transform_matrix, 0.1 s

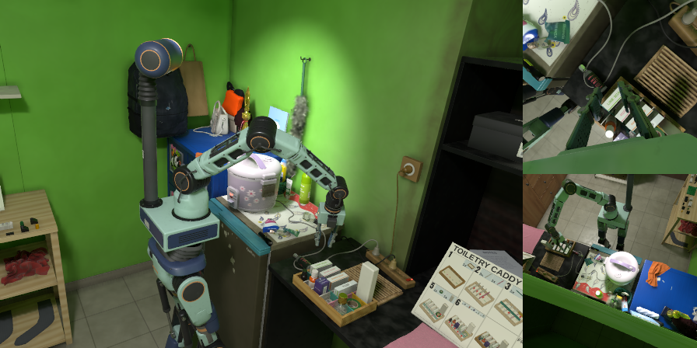R 469 -298 101, 16 23 -96, 80 -60 -1, 38. Base. Camera -550 -1229 920, 55 75 -38, 82 -56 8
matrix: 0.577 0.802 0.156 0.469 0.768 -0.597 0.231 -0.298 0.279 -0.013 -0.960 0.101; gripper: 0.038
base: 0.000 0.000 0.000

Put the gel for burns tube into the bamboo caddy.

matrix: 0.548 0.822 0.154 0.492 0.786 -0.569 0.242 -0.249 0.287 -0.012 -0.958 0.107; gripper: 0.036
